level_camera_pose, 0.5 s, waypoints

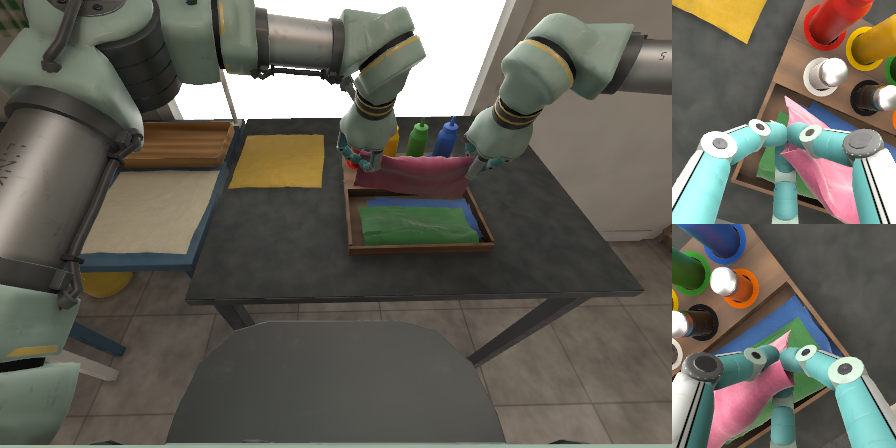R 278 351 437, 12 93 34, 40 27 -88, 2, tips 0 -13 144, 5 1 144, -9 4 144. L 49 347 458, -5 93 35, 57 -27 78, 1, tips 0 11 144, 6 -1 144, -8 -3 144. Base. Head 0 50. Camera 511, 0 77 64, 100 0 0
R570588359512593534540527412002t500500500i500500500m500500500 L512587364495593535557473578001t500500500i500500500m500500500 B500500500 E500500

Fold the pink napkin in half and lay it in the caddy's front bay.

R574590370507590544549535420000t500503498i493498496m507497497 L516589369492590543548465581000t500497499i493501497m507503496
